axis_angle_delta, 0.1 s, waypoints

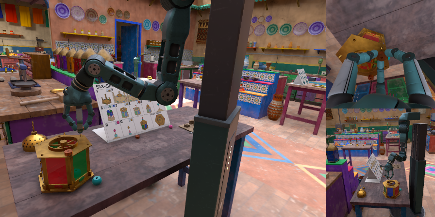R 334 226 172, 0 0 -100, -92 -40 0, 19, tips 0 -16 152, 17 10 152, -15 9 152. Base. Camera -250 672 466, 45 -85 -29, -87 -48 6

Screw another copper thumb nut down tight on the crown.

position: -0.2 0.1 0.2; rotation: -0.04 0.10 -0.99 0.4; gripper: 0.5; thumb: 0.0 0.6 -0.3; index: -1.2 -0.5 -0.6; middle: 1.3 -0.2 -0.6
base: 0.0 0.0 0.0
